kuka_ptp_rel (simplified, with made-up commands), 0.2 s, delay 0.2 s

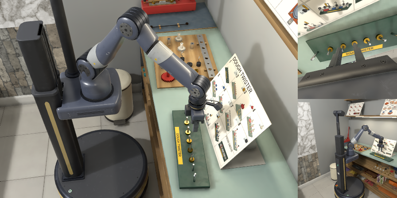R joints 37 45 74 0 61 -33, 471 -315 103, 0 0 -100, -8 -100 0, 35. Torso joints 503. Base. Camera 192 -1176 1162, 7 70 -71, 99 -12 -2

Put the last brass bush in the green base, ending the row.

PTP_REL {A1 -5.36, A2 -1.42, A3 2.73, A4 0.25, A5 -1.46, A6 5.74}
